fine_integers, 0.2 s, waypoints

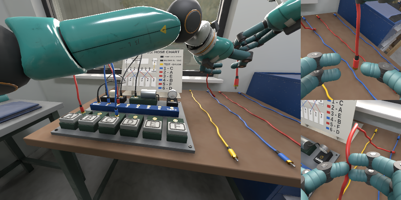R 603 -308 282, 74 32 -59, 38 -92 -2, 0, tips 0 -11 129, 12 5 131, -12 4 131. L 543 -251 218, 42 -81 -42, -80 -55 26, 25, tips 0 21 130, 12 -20 130, -12 -21 131. Base. Head 0 23. Camera 201 0 252, 92 0 -39, 0 -100 0
60346,-30822,28202,-25897,-5033,-13141,0,0,-1062,12941,1152,524,13148,-1151,364,13092,54275,-25141,21832,20115,-8517,10809,2456,0,2118,12953,1151,-2042,13042,-1152,-2054,13072,0,0,0,1,4025

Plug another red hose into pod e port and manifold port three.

60363,-30787,28191,-25888,-5026,-13137,0,0,-479,12583,1151,-15,12790,-1151,-188,12734,54276,-25141,21831,20121,-8517,10809,2450,0,2102,12955,1151,-2053,13035,-1152,-1984,13075,1,-2,0,3,4024
